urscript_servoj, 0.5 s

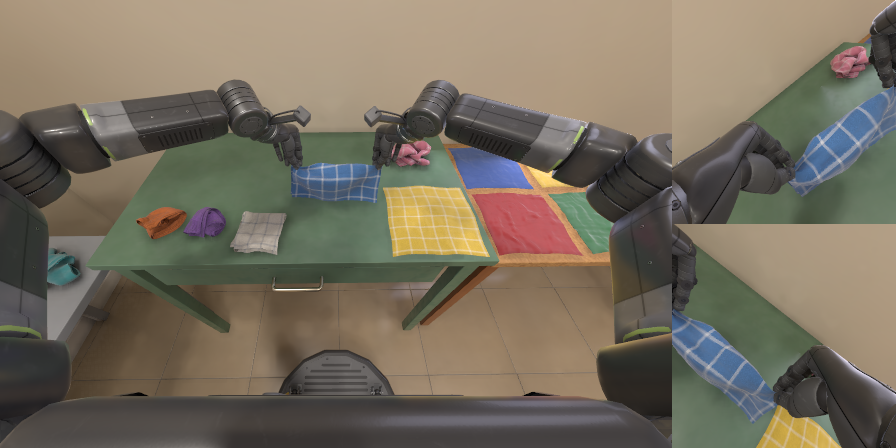R joints 91 37 -91 90 67 -58 53, 582 -114 1016, -3 13 -99, 99 17 0, 0, tips 15 40 125, 21 51 126, 5 50 125, -13 47 122, -28 49 109. L joints 98 35 -101 90 71 -53 56, 582 105 1017, -3 -14 -99, -98 18 0, 0, tips 16 -40 125, 22 -52 126, 4 -50 125, -12 -47 122, -27 -49 109. Torso joints 333. Base. Head 0 52. Camera 75 0 1417, 60 0 -80, 0 -100 0
servoj([1.5887, 0.6406, -1.5903, 1.5740, 1.1670, -1.0201, 0.9249]) # right
rq_move(255) # right
set_thumb([0.015, 0.040, 0.125]) # right
set_index([0.021, 0.051, 0.126]) # right
set_middle([0.005, 0.050, 0.125]) # right
set_ring([-0.013, 0.047, 0.122]) # right
set_little([-0.028, 0.049, 0.109]) # right
servoj([1.7130, 0.6150, -1.7703, 1.5720, 1.2396, -0.9169, 0.9818]) # left
rq_move(255) # left
set_thumb([0.016, -0.040, 0.125]) # left
set_index([0.022, -0.052, 0.126]) # left
set_middle([0.004, -0.050, 0.125]) # left
set_ring([-0.012, -0.047, 0.122]) # left
set_little([-0.027, -0.049, 0.109]) # left
set_torso([0.333])
set_base([0.000, 0.000, 0.0000])
set_head([-0.0008, 0.9065])

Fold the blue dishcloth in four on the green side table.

servoj([1.5878, 0.6385, -1.5905, 1.5684, 1.1692, -1.0190, 0.9217]) # right
set_thumb([0.019, 0.072, 0.109]) # right
set_index([0.019, 0.033, 0.118]) # right
set_middle([0.005, 0.043, 0.121]) # right
servoj([1.7116, 0.6128, -1.7704, 1.5661, 1.2423, -0.9159, 0.9772]) # left
set_thumb([0.019, -0.071, 0.109]) # left
set_index([0.019, -0.034, 0.118]) # left
set_middle([0.005, -0.042, 0.121]) # left
set_base([-0.001, 0.000, 0.0000])
